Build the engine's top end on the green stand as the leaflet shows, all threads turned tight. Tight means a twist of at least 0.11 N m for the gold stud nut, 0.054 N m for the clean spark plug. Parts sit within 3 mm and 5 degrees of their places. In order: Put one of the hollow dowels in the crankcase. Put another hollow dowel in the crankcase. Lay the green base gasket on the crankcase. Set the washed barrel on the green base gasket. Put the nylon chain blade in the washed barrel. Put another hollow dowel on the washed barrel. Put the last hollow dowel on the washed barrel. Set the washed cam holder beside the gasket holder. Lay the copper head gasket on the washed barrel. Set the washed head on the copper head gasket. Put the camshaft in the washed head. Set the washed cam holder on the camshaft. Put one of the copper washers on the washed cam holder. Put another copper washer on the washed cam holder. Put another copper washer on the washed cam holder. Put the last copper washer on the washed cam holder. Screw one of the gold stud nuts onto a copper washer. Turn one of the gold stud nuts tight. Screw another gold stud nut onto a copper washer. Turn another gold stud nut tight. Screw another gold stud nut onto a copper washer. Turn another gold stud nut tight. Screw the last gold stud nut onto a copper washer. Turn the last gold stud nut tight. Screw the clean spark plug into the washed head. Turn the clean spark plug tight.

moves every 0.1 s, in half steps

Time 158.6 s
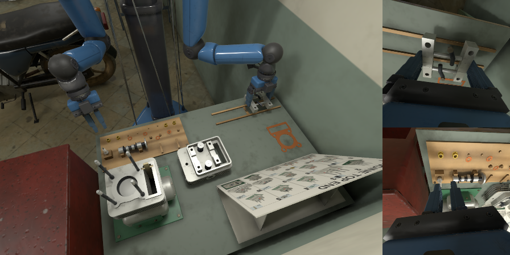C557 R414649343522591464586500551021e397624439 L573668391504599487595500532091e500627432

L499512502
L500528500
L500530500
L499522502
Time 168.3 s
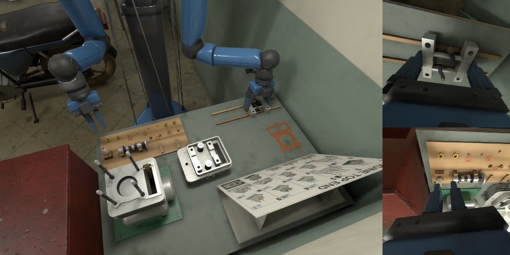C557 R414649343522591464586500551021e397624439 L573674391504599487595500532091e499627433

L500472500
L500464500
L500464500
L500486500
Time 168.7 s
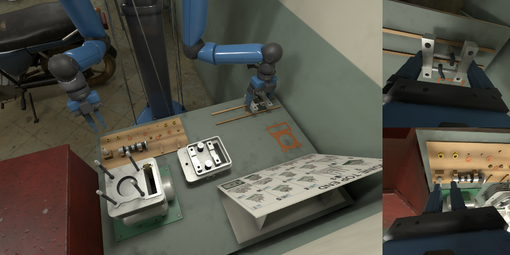C557 R414649343522591464586500551021e397624439 L573667391505599487595500532091e500627432

L499510502
L499526502
L500530500
L500522500
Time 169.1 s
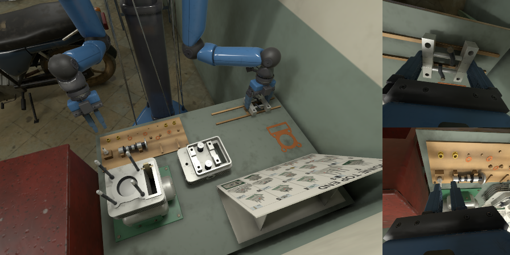C557 R414649343522591464586500551021e397624439 L573673391504599487595500532091e500627433

L500512500
L499506502
hold
L500498500
hold
L500498500500500500510
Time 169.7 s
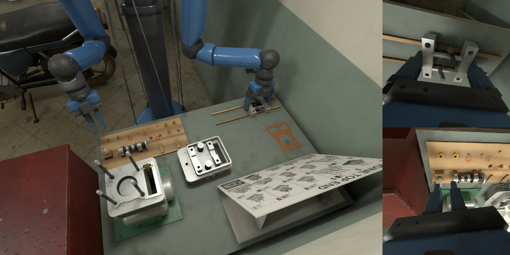C557 R414649343522591464586500551021e397624439 L573674391504599487595500532091e499627433

hold
hold
hold
hold
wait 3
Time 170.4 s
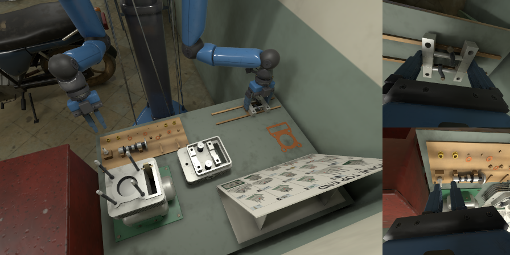C557 R414649343522591464586500551021e397624439 L573674391504599487595500532094e499627433

L500488500
L500476500
L500464500
L500458500
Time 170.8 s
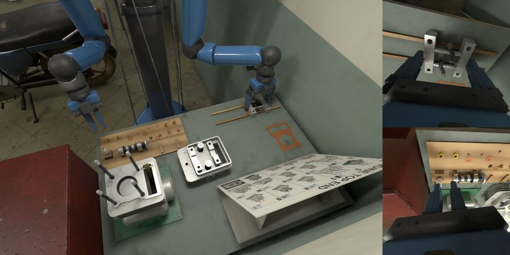C557 R414649343522591464586500551021e397624439 L573671391504599487595500532094e500627433

L500464500
L498476499
L498488499
hold
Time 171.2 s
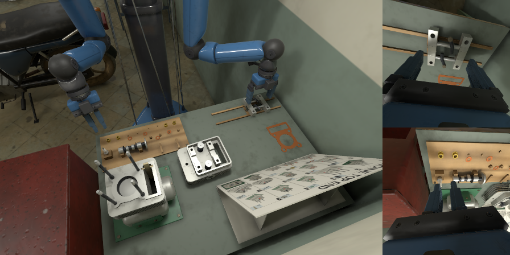C557 R414649343522591464586500551021e397624439 L573664391505599487595500532094e501627432

hold
hold
L502514501
L502530501
L500538500
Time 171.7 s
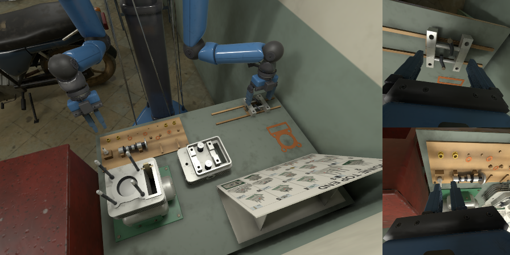C557 R414649343522591464586500551021e397624439 L573666391504599487595500532094e501627432

L500538500
L500530500
L500520500
L500510500
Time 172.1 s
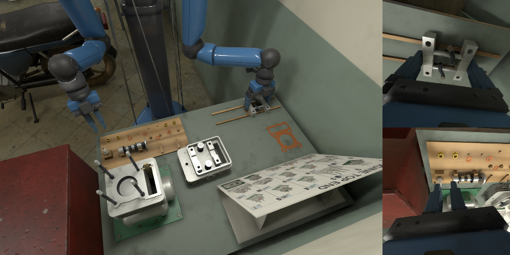C557 R414649343522591464586500551021e397624439 L573674391504599487595500532094e499627433

hold
hold
L500500500498500499460
L500500500498500499460
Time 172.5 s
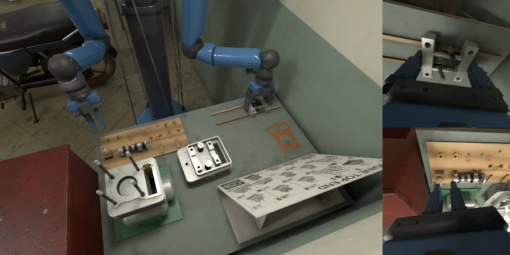C557 R414649343522591464586500551021e397624439 L573674391505599487595500532094e499627433

L500498500500500500460
hold
hold
L500500500500500500490
L500500500500500500490
L500500500500500500490
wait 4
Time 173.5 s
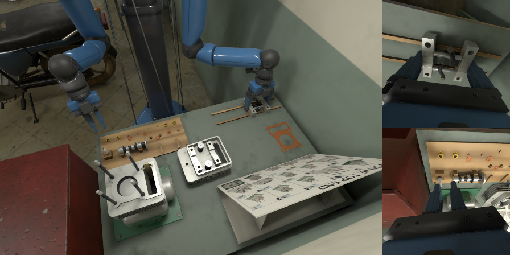C557 R414649343522591464586500551021e397624439 L573674391505599487595500532091e499627433

L500488500
L500474500
L500464500
L500462500
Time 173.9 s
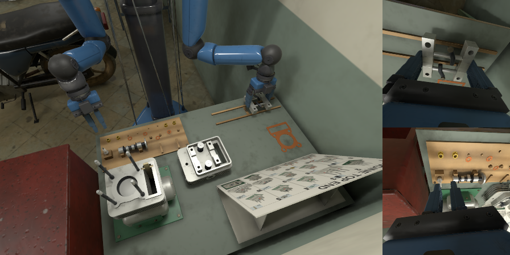C557 R414649343522591464586500551021e397624439 L573669391505599487595500532091e500627433

L500484500
L500510500
L500526500
L500530500
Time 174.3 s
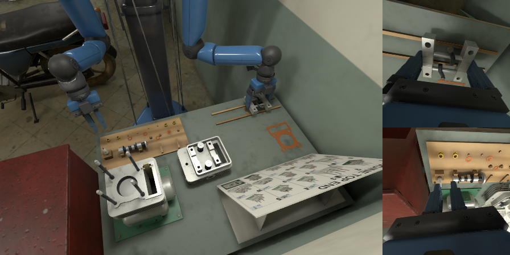C557 R414649343522591464586500551021e397624439 L573670391504599487595500532091e500627433

L500524500
L500514500
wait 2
L500500500500500500510
hold
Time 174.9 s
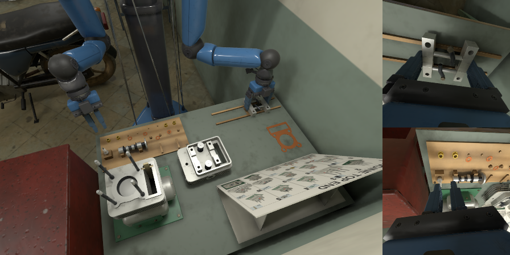C557 R414649343522591464586500551021e397624439 L573674391505599487595500532091e499627433

hold
hold
hold
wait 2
L500488500
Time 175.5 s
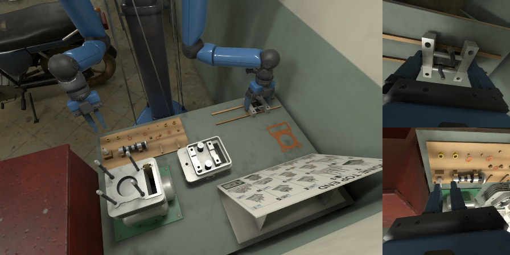C557 R414649343522591464586500551021e397624439 L573674391505599487595500532094e499627433

L500474500
L500464500
L500460500
L500464500
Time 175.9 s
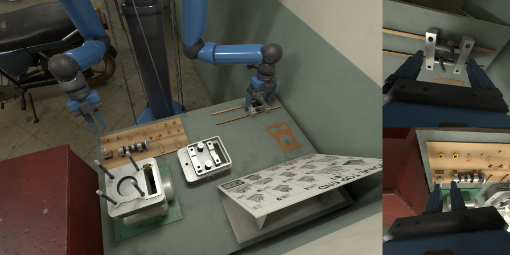C557 R414649343522591464586500551021e397624439 L573667391505599487595500532094e500627432

L499474502
L499488502
hold
hold
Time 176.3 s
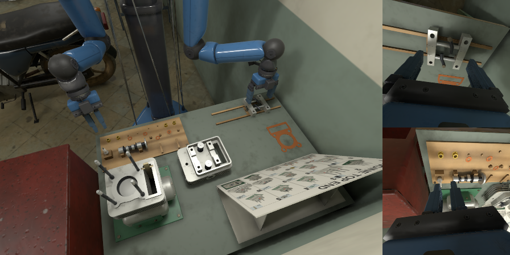C557 R414649343522591464586500551021e397624439 L573664391505599487595500532094e501627432

L501514498
L501530498
L498538499
L498536499
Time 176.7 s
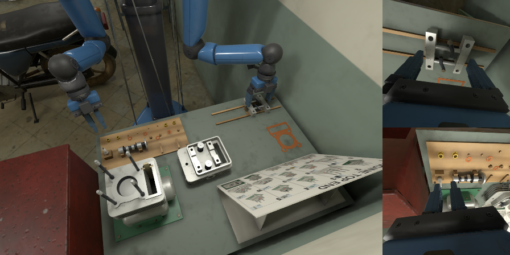C557 R414649343522591464586500551021e397624439 L573669391504599487595500532094e500627432

L500530500
L500522500
L500510500
hold
